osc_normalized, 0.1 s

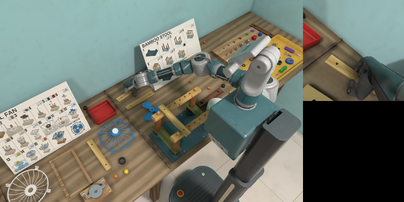R 674 101 -3, 0 0 -100, 100 5 0, 14, tips 17 26 106, 18 68 107, 6 43 71, -10 40 63, -20 38 55. Base. Camera -161 597 1181, 48 -38 -80, -62 -79 0

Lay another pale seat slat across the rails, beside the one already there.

[-0.001, -0.002, 0.013, 0.000, 0.000, 0.000, 1.00, 0.000, 0.000, 0.000, 0.000, 0.000, 0.000, 0.000, 0.000, 0.000, 0.000, 0.000, 0.000, 0.000, 0.000, 0.000, 0.000, 0.000, 0.000]
